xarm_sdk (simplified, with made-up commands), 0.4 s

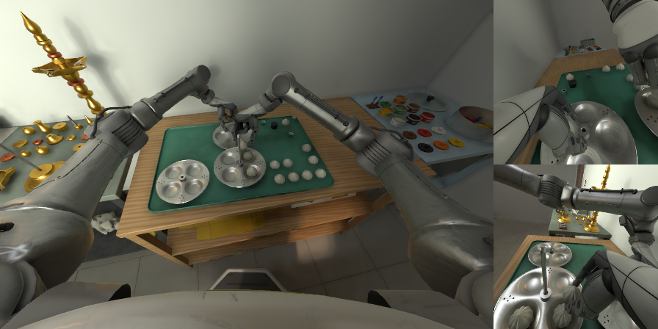R 587 24 110, -39 10 -91, 24 97 0, 16, tips 15 28 134, 17 72 135, 7 48 70, -11 45 62. L 745 84 56, -36 -19 -91, -47 88 0, 24, tips 14 -23 135, 17 -78 136, 7 -47 80, -11 -43 71. Camera 134 2 536, 63 1 -78, 2 -100 0
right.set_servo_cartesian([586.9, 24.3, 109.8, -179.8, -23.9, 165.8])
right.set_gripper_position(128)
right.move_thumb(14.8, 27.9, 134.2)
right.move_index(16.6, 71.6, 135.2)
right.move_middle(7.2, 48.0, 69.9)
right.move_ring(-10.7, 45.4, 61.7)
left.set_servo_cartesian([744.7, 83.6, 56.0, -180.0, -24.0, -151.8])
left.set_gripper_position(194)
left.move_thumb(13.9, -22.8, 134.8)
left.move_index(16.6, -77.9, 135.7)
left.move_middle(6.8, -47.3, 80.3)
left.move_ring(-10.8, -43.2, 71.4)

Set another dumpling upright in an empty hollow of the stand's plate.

right.set_servo_cartesian([560.1, 79.0, 85.8, -180.0, -24.1, 173.2])
right.set_gripper_position(4)
right.move_thumb(14.8, 34.0, 133.2)
right.move_index(17.3, 65.1, 133.8)
right.move_middle(7.2, 48.0, 69.8)
right.move_ring(-10.7, 45.4, 61.6)
left.set_servo_cartesian([744.8, 83.8, 55.9, -180.0, -24.0, -151.8])
left.set_gripper_position(197)
left.move_thumb(13.8, -22.8, 134.8)
left.move_index(16.5, -77.4, 135.6)
left.move_middle(6.8, -47.4, 80.5)
left.move_ring(-10.7, -43.2, 71.5)
